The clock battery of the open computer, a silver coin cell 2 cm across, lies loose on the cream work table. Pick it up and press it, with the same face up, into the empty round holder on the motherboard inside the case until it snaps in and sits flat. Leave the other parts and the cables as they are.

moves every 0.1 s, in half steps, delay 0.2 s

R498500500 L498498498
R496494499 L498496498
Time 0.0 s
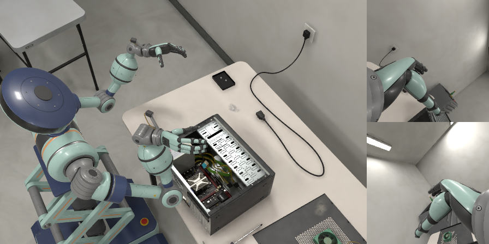C552 R503807479598506521522458412096t515488623i521606624m504606625r487607622e468890466 L476837609552497414416515449096t515512623i521394624m504394625r487393622e383903604

R496488497e494500499 L496488497e508484499
R496476497e494490497 L496478499e506474499
R498468500e494480497 L498470500e506464499
R496462499e494472497 L498462500e506458499
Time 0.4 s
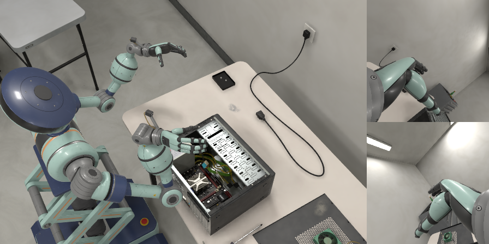C552 R503805479598506521522458412096t515488623i521606624m504606625r487607622e468888466 L476835609551497414415515449096t515512623i521394624m504394625r487393622e383901604

R496454499e496466499 L496454499e508452499
R498446500e499460504 L496448499e510448501
R498446500e499460504 L498450498e510448501
R498454500e496468499 L500456500e508452499
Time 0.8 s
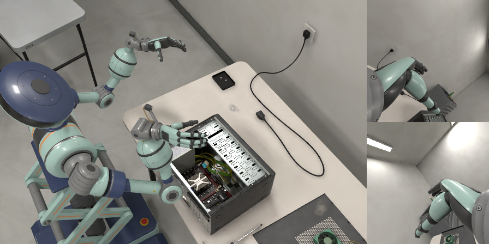C552 R502795479598506521522458412096t515488623i521606624m504606625r487607622e469878466 L475825609551497414415515449096t515512623i521394624m504394625r487393622e383892604

R498460500e494472497 L500460502e508454499
R498458500e494472499 L498460500e508454499
R496456497e494470499 L496456497e508452499
R494458497e492472497 L494458497e506454499
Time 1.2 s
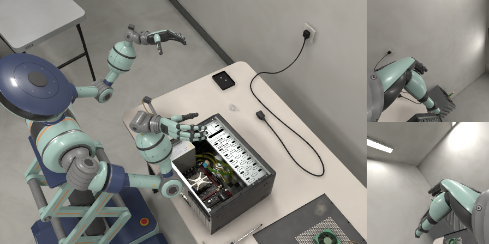C552 R503786479598506521522458412096t515488623i521606624m504606625r487607622e469869467 L476816609551497414415515449096t515512623i521394624m504394625r487393622e383882604

R494458497e494470497 L496458497e508452499
R496456499e496468499 L498456500e510452499
R498456500e494470499 L498456500e510452499
R498456500e494470499 L496456497e508452499
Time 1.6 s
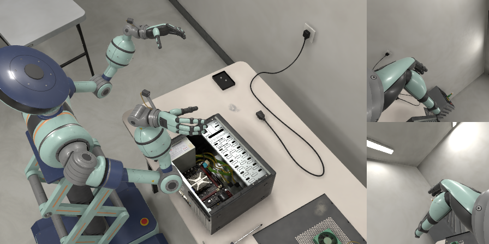C552 R502777479598506521522458412096t515488623i521606624m504606625r487607622e469859467 L476807609551497414415515449096t515512623i521394624m504394625r487393622e383873604

R496458497e492472497 L496458497e508454499
R496458497e494472497 L496458497e508452499
R496458497e494470499 L496458497e508452499
R496456497e494470499 L496458499e508452499
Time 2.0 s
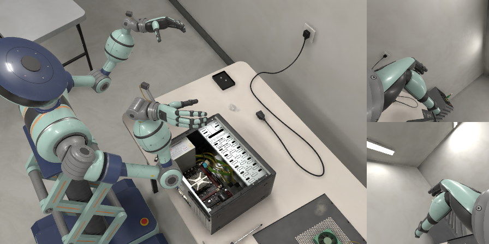C552 R503768479598506521522458412096t515488623i521606624m504606625r487607622e469851467 L476798609551497414415515449096t515512623i521394624m504394625r487393622e383864604

R496456499e494468499 L498458500e510450499
R496458499e492470497 L496458497e508452499
R496458497e492470497 L496456497e508452499
R496454497e494468499 L496456497e510450499
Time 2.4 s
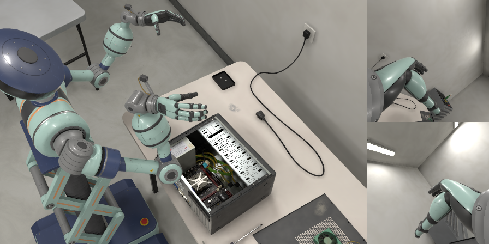C552 R503759479598506521522458412096t515488623i521606624m504606625r487607622e469841467 L476789609551497414415515449096t515512623i521394624m504394625r487393622e383855604

R496456497e494470499 L496456497e510450499
R496462497e492476497 L496462499e508454497
R496470497e489484492 L498472500e507460495
R496480499e489492492 L498480498e507470495
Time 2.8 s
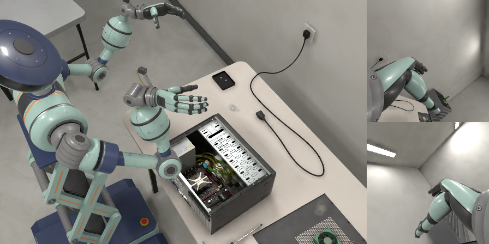C552 R503750479598506521522458412096t515488623i521606624m504606625r487607622e469833466 L476780609552497414415515449096t515512623i521394624m504394625r487393622e383846604

R496490499
R496496497
hold
hold
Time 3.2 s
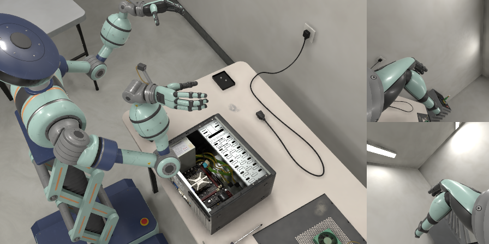C552 R503748479598506521522458412096t515488623i521606624m504606625r487607622e468831465 L476778609551497414415515449096t515512623i521394624m504394625r487393622e382844604

hold
hold
Ri499500500m500496500
Ri497500500m500476497r500484501
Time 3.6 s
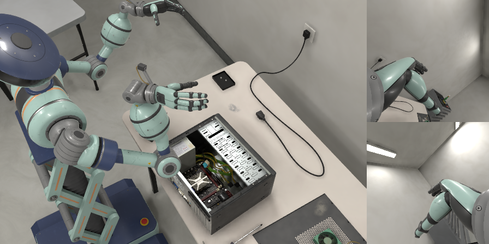C552 R503748479598506521522458412096t515488623i521606624m504606625r487607622e468830466 L476778609551497414415515449096t515512623i521394624m504394625r487393622e382844604

Ri496500500m501450480r500456492
Ri495500500m502446456r502438465
Rm502466457r503453448
Rm501488474r502479458
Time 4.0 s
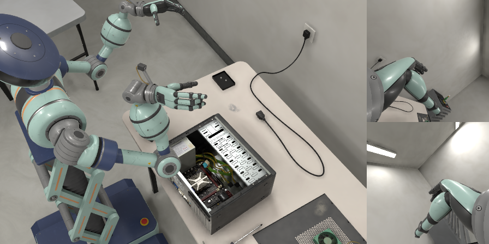C552 R503747479598506521522458412077t515488623i517605624m505556604r488560611e468830466 L476778609551497414415515449096t515512623i521394624m504394625r487393622e382844604

hold
Rm500499495r500501492
hold
hold
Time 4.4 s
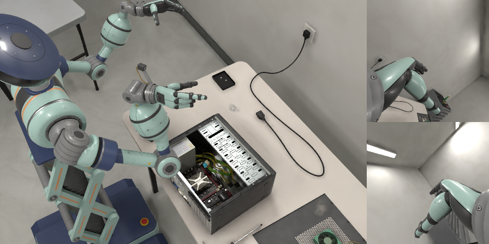C552 R503747479598506521522458412072t515488623i515605624m506544577r490539569e468830466 L476778609551497414415515449096t515512623i521394624m504394625r487393622e382844604

hold
hold
R498504516496496501500t500501500i500499500e483522518
R501512536492492503500t500502501i500498501e473534534
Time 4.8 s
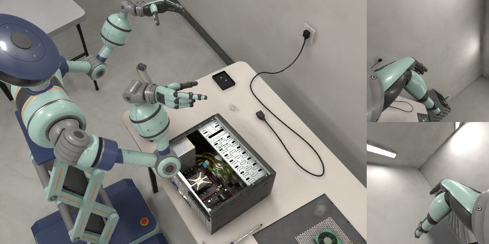C552 R503747479598506521522458412072t515488623i515605624m506544574r490540566e468830466 L476778609551497414415515449096t515512623i521394624m504394625r487393622e382844604

R502520555487488504500e471534532
R502526569483484506500t500503501i500497501e478530515
R503530579481482507500e480524509
R504532585479480507500t500504501i500499500e482522510 L496496497
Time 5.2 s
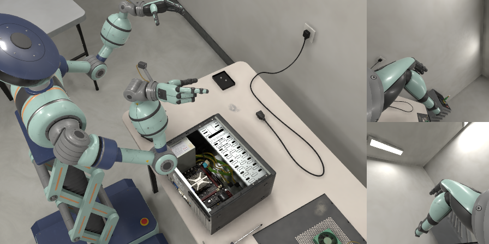C552 R504752491595512529531451418068t515490624i515603625m506544574r490540566e464835472 L476778609551497414415515449096t515512623i521394624m504394625r487393622e382844604

R501534589479478507500i500498500e482522510
R501540591478478509500t500507502i500492502m500500499e483522508
R499544589478478509500t500501500i500497501m501500500e483520506
R496548586477476509500t500503499i500496500m501500500e484522502
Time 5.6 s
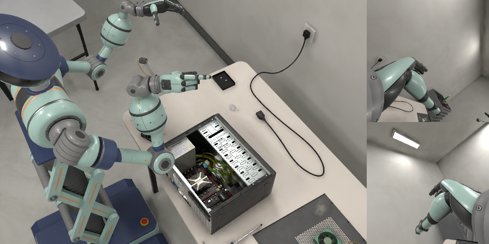C552 R505761511589523540545441433061t515495625i515599625m506544574r490540566e460839475 L476778609551497414415515449096t515512623i521394624m504394625r487393622e382843604

R492554580477478509500t500501499m500500501e486518500
R491558577478482511500t500502499i500498499m499500500e493510495
R487562573478482513500t500503500i500498500e492508497
R486564571478482513500t500513501i500488501m500500497r500500498e488514502
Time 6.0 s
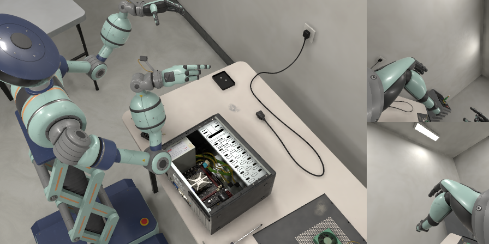C552 R504774530579537548559435452056t515498624i515594625m506544574r490540566e458842475 L476778609551497414415515449096t515512623i521394624m504394625r487393622e382843604

R482570568476482511500t500502500i500498500m501500500r500499500e492512497
R481572562476482511500t500502499i500498497m500500501r500500501e504502484
R480576556478482513500t500500496i500501496r500500501e502502484
R479578549478484513500t500509499i500493500m500500499r500500499e493510495
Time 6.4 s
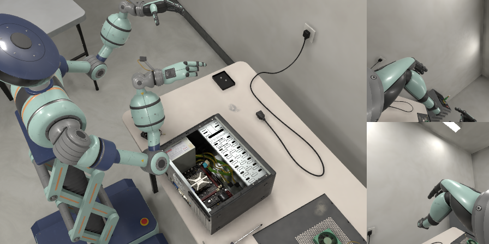C552 R500791546569553550570434473047t516504625i515589625m507543574r490540566e456844474 L476778609551497414415515449096t515512623i521394624m504394625r487393622e382844604

R475582545476486513500t500520499i501482499m500500497r500500497e486516500
R473586545476486515500t500499498i500499495m500500501r500500501e483516504
R472586538478488515500t500496493i500503492m500500501r500500501e484516502
R471590530476488513500i499507492
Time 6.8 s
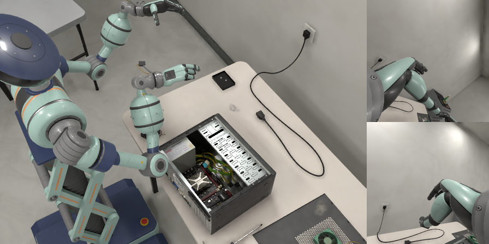C552 R495810557557568546579439492028t516517623i516576622m506544573r490540564e453847474 L476778609551497414415515449096t515512623i521394624m504394625r487393622e382843604

R470592524476488513500t499500492i499500493
R471590520478490515500t500505498i500496499
R470592514476490515500t500515497i501487498m500500497r500500497e487512494
R469596508476488513500t500502495i501498496m500500501r500500501e490510488
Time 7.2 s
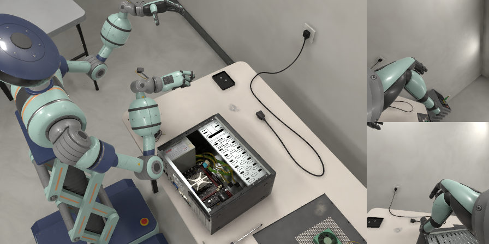C552 R489831562546581537585447509036t515511614i515581613m506544574r490540566e448852473 L476778609551497414415515449096t515512623i521394624m504394625r487393622e382843604

R471594502476490513500t501500492i501500493m500500501r500500501e487512490
R470596496476494515500i500503495e484514496
R469592489476496513500t500501497i500498498e484512496
R468594483474496512500t500504499i500496500e485512494
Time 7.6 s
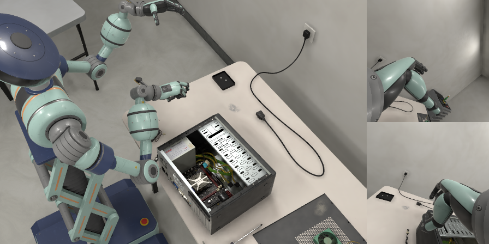C552 R483853563535591524588460524029t516516608i516577608m506544574r490540566e445856470 L476778609551497414415515449096t515512623i521394624m504394625r487393622e382843604

R469592479474496512500t500505499e487512492
R471590476474496512500t501505499i501495499m500500499r500500499e487510494
R475592476472496514500t501511498i502490497m500500497r500500497e490508501
R478590483469496516500t501500500i500498500m500500501r500500501e492504511
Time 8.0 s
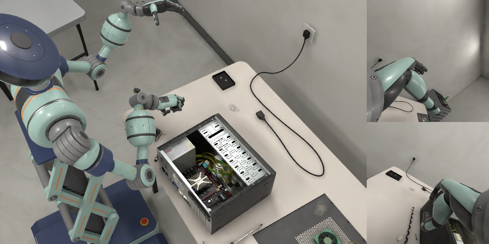C552 R476875558526596506591474533022t516521606i517572607m506544574r490540566e440860466 L476778609551497414415515449096t515512623i521394624m504394625r487393622e382843604

R483592490470498514500t501500501i500500502m500500501r500500501e490502525
R492588499475502508500t500498501i499502502e489498537
R503582510473506506500t500501499i501497499m500500499r500500499e492492557
R510572518473506506500t500501500i500501500m500500501r500500501e495484574
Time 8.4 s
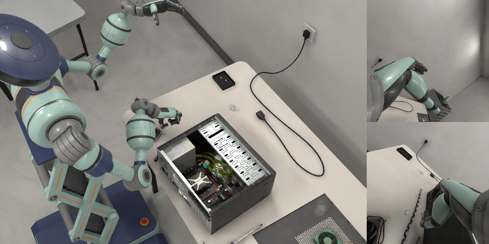C552 R473895555517597484592490538018t517523606i517569608m506544574r490540566e437861469 L476777609552497414415515449096t515512623i521394624m504394625r487393622e382843604

R508560515479504505500i500501500m500500501r500500501e497484564
R505548511488502502500
R501536504
R500522498
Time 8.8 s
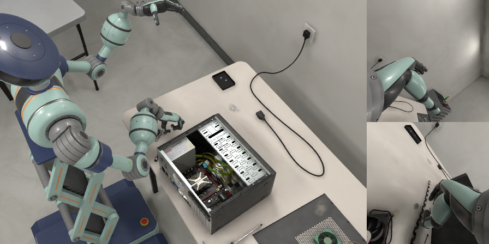C552 R475910558512594468594500535017t517524606i517569608m506544575r490540567e435859480 L476778609552497414415515449096t515512623i521394624m504394625r487393622e382843604

R498512498
R498504498
hold
hold
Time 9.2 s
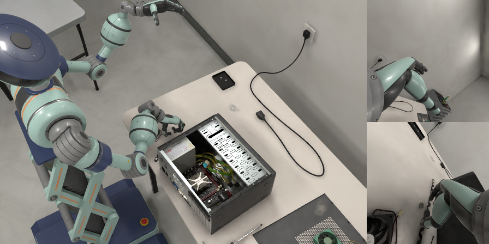C552 R475913558512594468594500535017t517524606i517569608m506544575r490540567e434860481 L476777609551497414415515449096t515512623i521394624m504394625r487393622e382843604

hold
hold
hold
hold
